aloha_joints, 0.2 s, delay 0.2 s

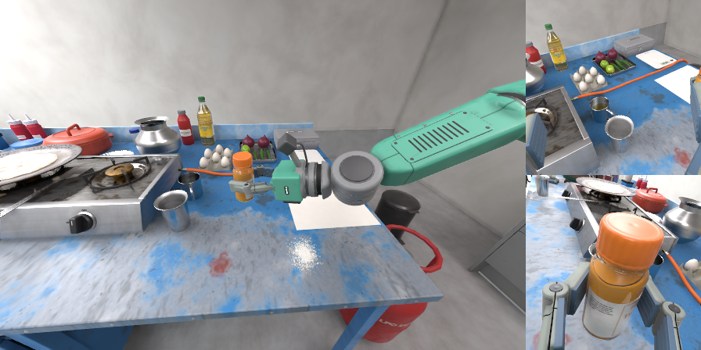R joints 128 46 51 138 -14 27 122, 444 -59 1037, 54 81 -21, 83 -55 0, 38. L joints 157 81 57 139 -94 -33 -136, 422 247 1194, 75 -63 -22, -61 -78 14, 116. Torso joints 220. Base. Head -15 32. Camera 130 -24 1246, 82 -22 -53, -26 -97 0
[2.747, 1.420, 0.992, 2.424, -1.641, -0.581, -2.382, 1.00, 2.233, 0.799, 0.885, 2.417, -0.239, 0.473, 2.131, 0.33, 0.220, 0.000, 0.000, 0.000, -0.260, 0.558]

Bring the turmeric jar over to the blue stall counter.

[2.754, 1.403, 0.999, 2.434, -1.658, -0.586, -2.348, 1.00, 2.237, 0.825, 0.881, 2.431, -0.248, 0.468, 2.127, 0.25, 0.220, 0.048, 0.025, 0.066, -0.258, 0.557]
